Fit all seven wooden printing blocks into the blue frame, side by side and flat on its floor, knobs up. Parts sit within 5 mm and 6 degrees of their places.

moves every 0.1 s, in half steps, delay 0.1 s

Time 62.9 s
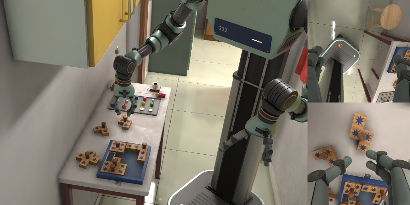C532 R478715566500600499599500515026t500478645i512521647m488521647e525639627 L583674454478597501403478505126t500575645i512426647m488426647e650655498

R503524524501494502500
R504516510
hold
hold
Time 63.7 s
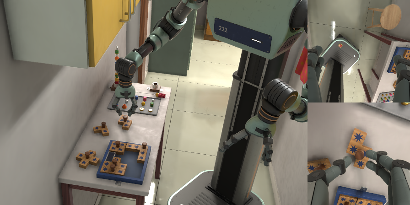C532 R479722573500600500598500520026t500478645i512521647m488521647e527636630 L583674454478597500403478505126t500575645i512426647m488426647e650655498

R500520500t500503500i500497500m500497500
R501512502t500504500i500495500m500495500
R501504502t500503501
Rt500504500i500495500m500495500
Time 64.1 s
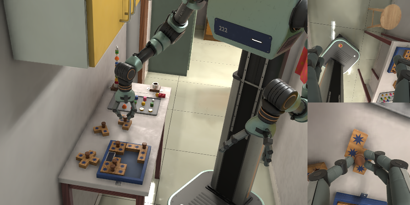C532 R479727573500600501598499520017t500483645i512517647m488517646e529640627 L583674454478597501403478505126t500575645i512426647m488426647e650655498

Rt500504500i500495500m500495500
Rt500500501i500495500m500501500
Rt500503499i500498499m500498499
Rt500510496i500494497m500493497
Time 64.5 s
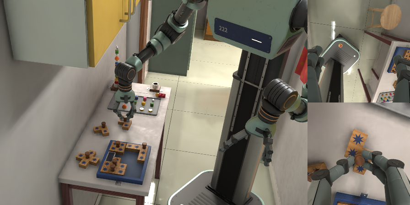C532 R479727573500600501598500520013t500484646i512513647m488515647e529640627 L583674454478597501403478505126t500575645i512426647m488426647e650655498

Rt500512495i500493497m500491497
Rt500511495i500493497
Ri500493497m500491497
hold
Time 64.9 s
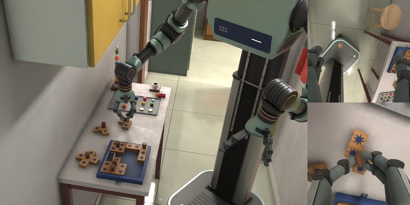C532 R479727573500600501598500520010t500486645i512512646m488514646e529640627 L583674454478598501403478505126t500575645i512426647m488426647e650655498

hold
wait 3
R502480499
R502462499500502500500
R502448499500506500500
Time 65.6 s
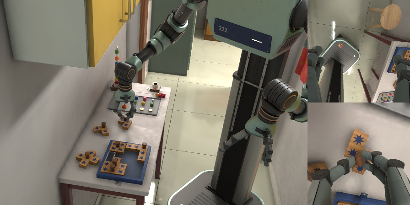C532 R479725572500600501598500520010t500486645i512512646m488514646e528639628 L583674454478598501403478505126t500575645i512426647m488426647e650655498

R503440493499514498500t500511495m500490496
R503446479497526499500t500513495i500491497m500489496
R506456464500536500500t500514494i500490496m500488495
R509464443500544500500t500515494m500487495
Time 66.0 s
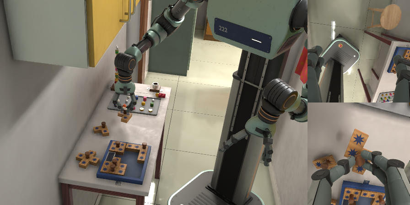C532 R479714570500600500600500509009t500486645i512512646m488514646e523633632 L583674454478598500403478505126t500575645i512426647m488426647e650655498

R510474425499552498500
R512486413499560498500
R512494405499564498500
R513496400497566499500
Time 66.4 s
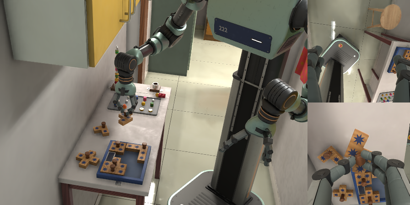C532 R481708555501600499596499470009t500487645i512512646m488514646e528644619 L583674454478598500403478505126t500575645i512426647m488426647e650655498

R512498403499566498500
R512498403499566498500
R513500404499566498500
R513506412499560498500
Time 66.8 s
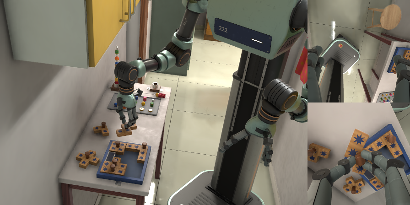C532 R484708530502600497564497423009t500487645i512512646m488514646e537656587 L583674454478598501403478505126t500575645i512426647m488426647e650655498

R510514425499552498500
R506526449500538500500
R504534469498524501500
R503534489
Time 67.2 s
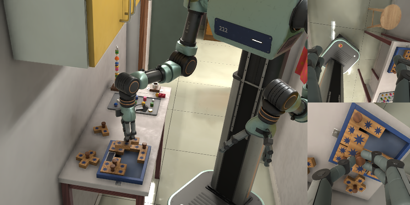C532 R486712516502600497536497407009t500487645i512512646m488514646e540656575 L583674454478597501403478505126t500575645i512426647m488426647e650655498

R502530499
R501518502500500500500
hold
hold
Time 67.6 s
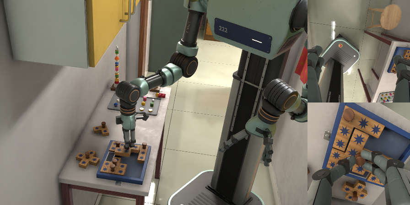C532 R486719514502600496532496405009t500487645i512512646m488514646e540656574 L583674454478597501403478505126t500575645i512426647m488426647e650655498

hold
R500500504
R500504504
R502506503
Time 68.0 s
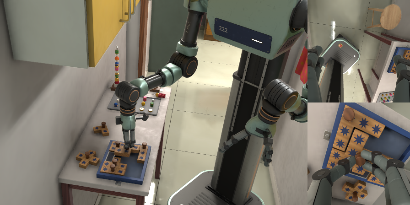C532 R486719515502600496532496405009t500487645i512512646m488514646e540656574 L583674454478597501403478505126t500575645i512426647m488426647e650655498

R501508502
R501510502
R500512500
R499514503
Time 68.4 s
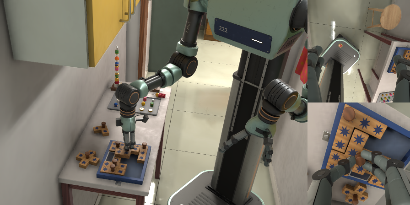C532 R486722515502600496532496405009t500487645i512512646m488514646e540656574 L583674454478597501403478505126t500575645i512426647m488426647e650655498

R498514504
R499510506
R499506503
R501502502
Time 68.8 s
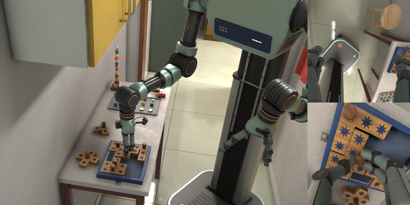C532 R485725515502600496532496405009t500487645i512512646m488514646e539656574 L583674454478597501403478505126t500575645i512426647m488426647e650655498

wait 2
Rt500511495i500492497m500490496
Rt500504499i500497499m500496499
Rt500499500i500501500m500501500
Rt500498500i500502500m500502500
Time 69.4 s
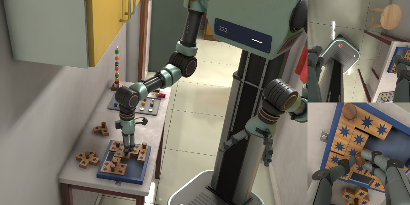C532 R485725515502600496532496405010t500486645i512512646m488514647e539656574 L583674454478597501403478505126t500575645i512426647m488426647e650655498

Rt500497500i500503500m500503500
Rt500496500i500504500m500504500
Rt500494500i500507500m500506500
Rm500504500
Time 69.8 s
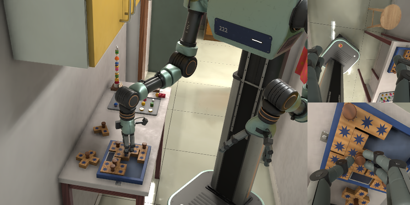C532 R485725515502600496532496405018t500482645i512516646m488518647e539656574 L583674454478597501403478505126t500575645i512426647m488426647e650655498

Rm500502500
Ri500501500
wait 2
R501480502
R499462503
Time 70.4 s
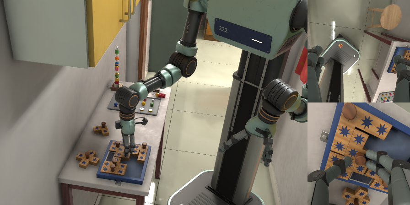C532 R485725515502600496532496405026t500478645i512521646m488521647e539656574 L583674454478597501403478505126t500575645i512426647m488426647e650655498

R495458510500504500500
R489462524500512500500
R474468545502522499500
R459480563502530499500
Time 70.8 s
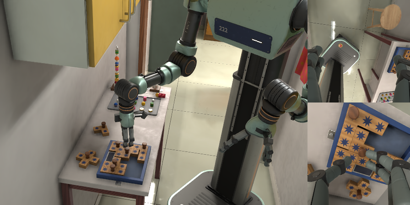C532 R483716519501600496526496403026t500478645i512521646m488521647e537656580 L583674454478597501403478505126t500575645i512426647m488426647e650655498

R453490572502534499500
R452494575502536499500
R452496575503536501500
R452498575503534501500
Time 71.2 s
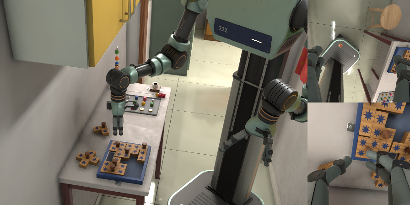C532 R472714534501600498500498400026t500478645i512521646m488521647e526652594 L583674454478597501403478505126t500575645i512426647m488426647e650655498

R452500575503534501500
R454502574503536501500
R455510571500534500500
R461516562500530500500
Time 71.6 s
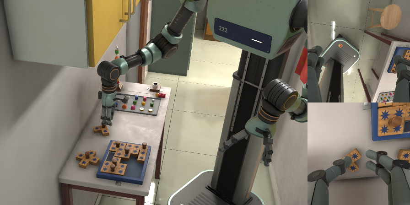C532 R463714549500600500476500403026t500478645i512521646m488521647e519648604 L583674454478597501403478505126t500575645i512426647m488426647e650655498

R474522542501520502500
R488524522501510502500
R496514509
R501504502500502500500
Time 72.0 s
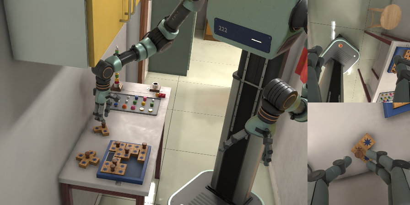C532 R456720559500600500460500408026t500478645i512521646m488521647e515644609 L583674454478598501403478505126t500575645i512426647m488426647e650655498

hold
R503498501
R503500501
R503514501
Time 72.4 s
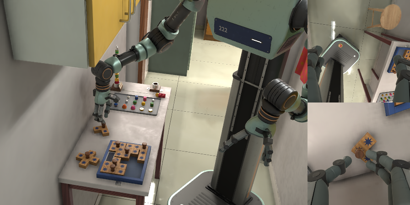C532 R456720559500600500460500409026t500478645i512521646m488521647e515644609 L583674454478597501403478505126t500575645i512426647m488426647e650655498

R503526501t500502500i500498500m500497500
R502526499501500502500t500504499m500496499
R500520500t500503500i500498500m500497500
R503512501t500504500i500496500m500495500
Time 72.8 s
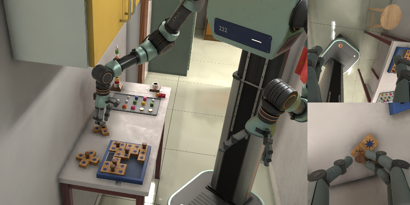C532 R456725559500600500460500409021t500481645i512519646m488518646e516646606 L583674454478598501403478505126t500575645i512426647m488426647e650655498

R501504502t500504500i500496500
R501500502t500504500i500496500m500495500
Rt500504500i500496500m500495500
Rt500499500i500496500m500499500
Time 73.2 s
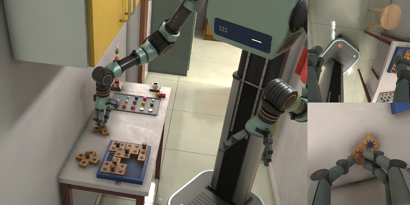C532 R456727559500600500460500408013t500484645i512516646m488514647e517646605 L583674454478597501403478505126t500575645i512426647m488426647e650655498

Rt500502499i500498499m500497499
Rt500509496i500495498m500493497
Rt500515494i500491497m500490496
Rt500511496i500493498m500493497
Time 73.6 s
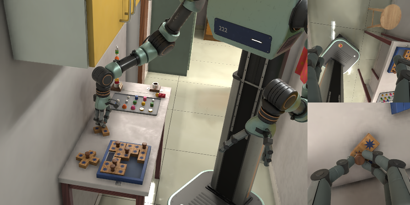C532 R456727559500600500460500409011t500486645i512514646m488512646e517646605 L583674454478598501403478505126t500575645i512426647m488426647e650655498

Ri500492497m500493497
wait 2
R503478501
R502458499500502500500
R504442495500516500500
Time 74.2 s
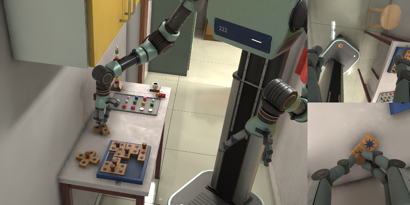C532 R456723559500600500459500409010t500486645i512514646m488512646e516645608 L583674454478598501403478505126t500575645i512426647m488426647e650655498

R509436487500534500500t500511496
R518446472500554500500t500512495i500490496m500491497
R527462457500566500500t500514494i500489496
R533474444500574500500i500488495m500490496
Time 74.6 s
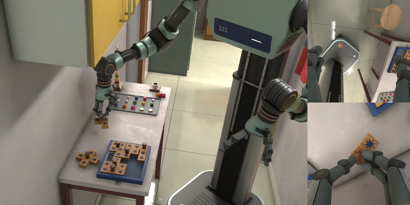C532 R459712553500600500429500430009t500487645i512514646m488512646e516645608 L583674454478598500403478505126t500575645i512426647m488426647e650655498

R538482436500582500500
R539490433500584500500
R538496436500580500500
R532498449498560501500
